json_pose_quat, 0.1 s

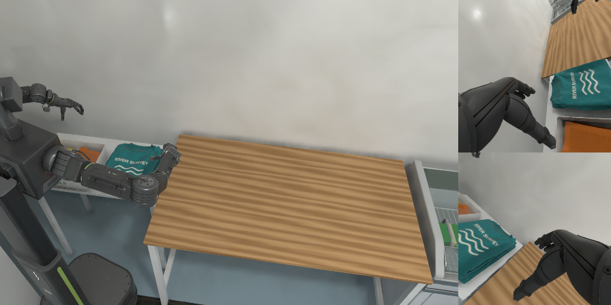R 473 -326 328, 10 24 -97, 85 49 21, 81, tips 13 -10 103, 18 89 104, 3 89 105, -10 90 102, -24 88 86. L 456 210 382, 6 -4 -100, -81 59 -7, 81, tips 13 11 103, 18 -85 105, 3 -89 105, -11 -90 102, -23 -88 86. Base. Camera -519 -1106 1651, 63 29 -72, 44 -90 3
{"right": {"position": [0.473, -0.326, 0.328], "rotation": [0.019, -0.490, -0.861, -0.131], "gripper": 0.081, "thumb": [0.013, -0.010, 0.103], "index": [0.018, 0.089, 0.104], "middle": [0.003, 0.089, 0.105], "ring": [-0.010, 0.090, 0.102], "little": [-0.024, 0.088, 0.086]}, "left": {"position": [0.456, 0.210, 0.382], "rotation": [0.017, -0.453, 0.891, -0.031], "gripper": 0.081, "thumb": [0.013, 0.011, 0.103], "index": [0.018, -0.085, 0.105], "middle": [0.003, -0.089, 0.105], "ring": [-0.011, -0.090, 0.102], "little": [-0.023, -0.088, 0.086]}, "base": [0.000, 0.000, 0.000]}

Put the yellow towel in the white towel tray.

{"done": true}
